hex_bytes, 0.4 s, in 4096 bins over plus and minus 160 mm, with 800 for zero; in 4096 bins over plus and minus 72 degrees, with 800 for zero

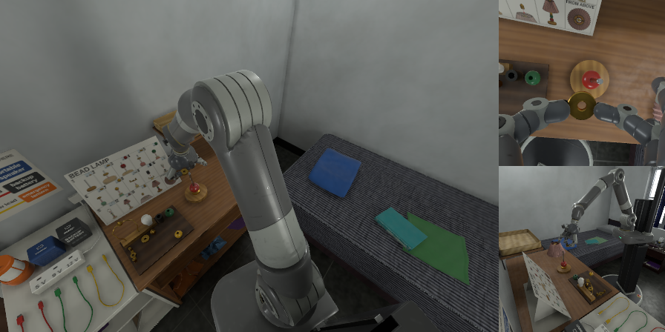R -300 641 568, -23 95 22, 64 -3 77, 27, tips 0 -26 158, 30 96 176, 0 24 160, -30 100 175. Base. Camera 1649, 0 73 69, 100 0 0

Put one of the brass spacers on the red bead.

7FA96790E7F3802821EB1800800800800800800800800800800800800800800800
